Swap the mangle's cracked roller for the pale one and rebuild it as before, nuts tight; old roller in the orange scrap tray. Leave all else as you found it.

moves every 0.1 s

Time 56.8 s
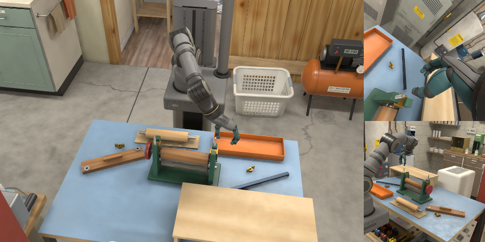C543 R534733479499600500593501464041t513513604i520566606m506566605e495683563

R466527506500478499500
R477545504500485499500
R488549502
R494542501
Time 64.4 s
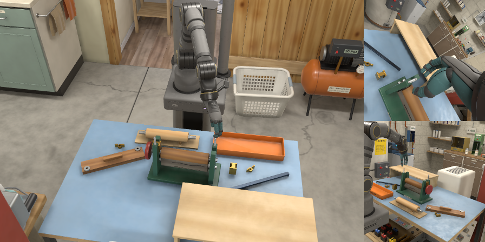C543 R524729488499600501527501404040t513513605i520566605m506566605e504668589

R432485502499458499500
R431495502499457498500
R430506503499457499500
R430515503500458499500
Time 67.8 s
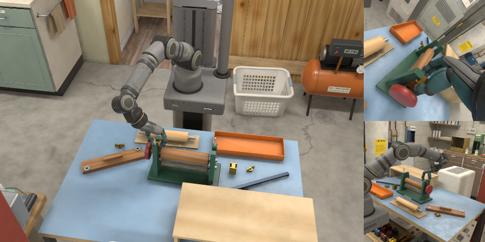C543 R472751491500600500598500481025t513522604i520559605m505558606e478690563

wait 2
R500490500
R500478500
R500459500
R500444500
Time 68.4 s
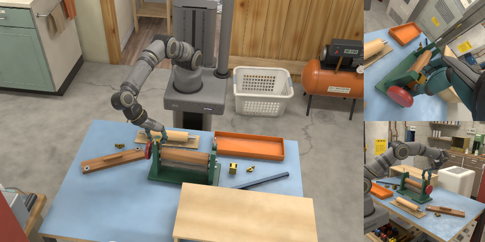C543 R472745491500600500598500481025t513522604i520559605m505558606e478689563

R498433500500502500500
R495432500500506500500
R489446498500513500500
R482467496500521500500
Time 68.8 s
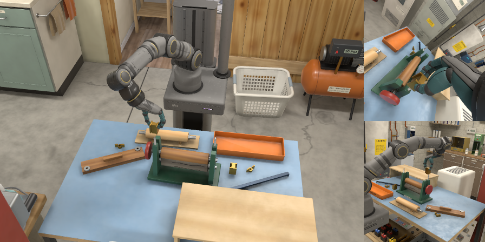C543 R471726491500600499597500477025t513522604i520559605m505558606e479688564

R475496494500529500500t500513497m500493497
R469521493500536500500
R466543493500539500500
R466558493499540500500
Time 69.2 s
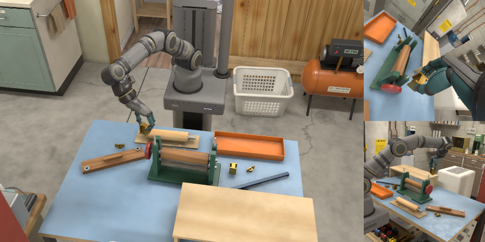C543 R463725488500600500584500446025t513522605i520559605m506558605e478684568

R467568494499538500500
R469574495499536501500
R473577496500532501500
R477578496500527501500
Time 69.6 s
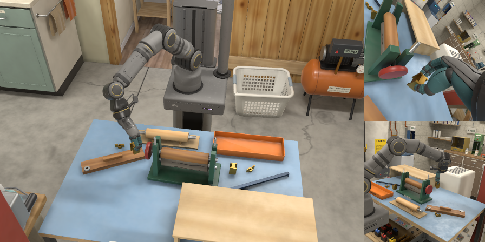C543 R452751486500600499549499413025t512522605i520559605m506558605e477683570

R483575498500519501500
R490569499500512501500
R495554500
R499538500
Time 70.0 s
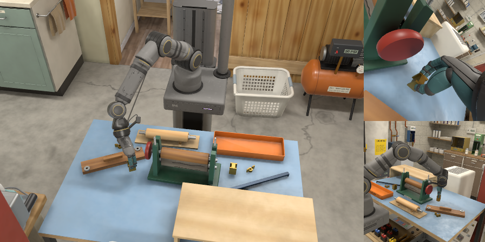C543 R447774485500600500533500406025t512522605i520559605m506558605e473690566

R500521501
hold
hold
hold
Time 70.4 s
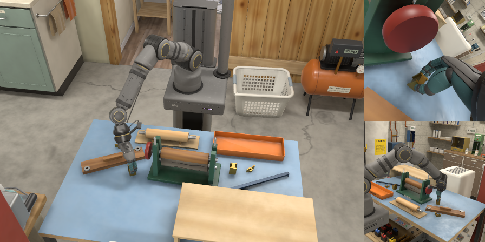C543 R447780485500600500532500405025t512522605i520559605m506558605e472692565

R500500500t500510498i500496499m500495499
Rt500503500i500499500m500498500
Rt500499500i500501500m500501500
Rt500499500i500501500
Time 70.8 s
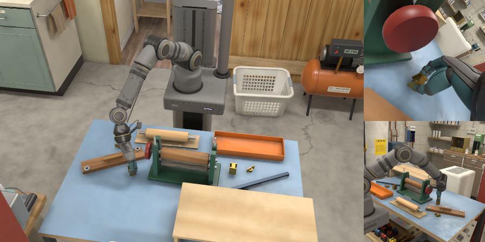C543 R447780485499600500533500405027t512520605i520560605m506560606e472692565

Rt500498500i500502500m500502500
Rt500498500i500503500m500502500
Rt500493500i500506500m500506500
Rt500489500i500511500m500510500
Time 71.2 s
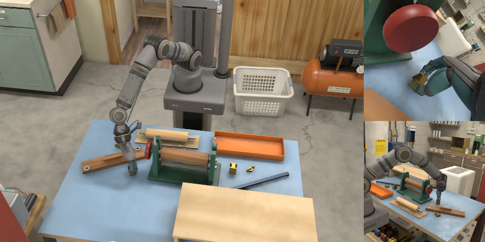C543 R447780485499600500533500405036t512516605i520564605m506564606e472692565

Rt501488500i500510500m500510500
hold
hold
hold
R500498500
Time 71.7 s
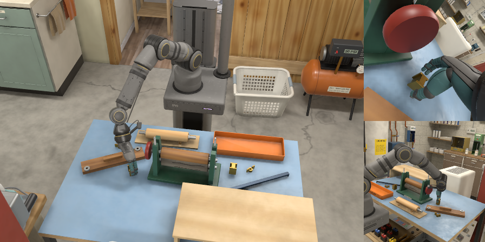C543 R447780485499600500533500405054t513506605i520573605m506572606e472692565

R500487500
R501473500
R504453500500501500500e518479508
R509438500500503500500
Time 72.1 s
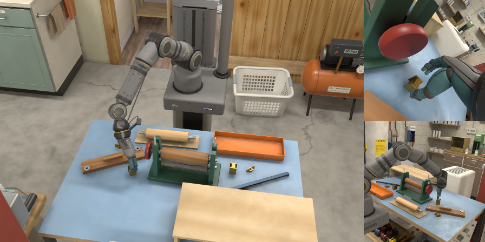C543 R447772485499600500532500405055t513506605i520573605m506572606e474688567

R519431500500506500500
R530432501500510500500
R544440502500514500500
R556449502500518500500
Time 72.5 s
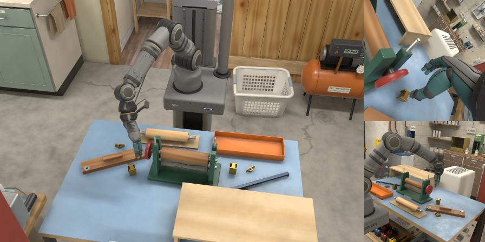C543 R456750485499600499523500403055t513506605i520573605m506572606e486677574

R567465502500521499500
R573482502500523499500
R572504502500523499500
R567523502500521499500
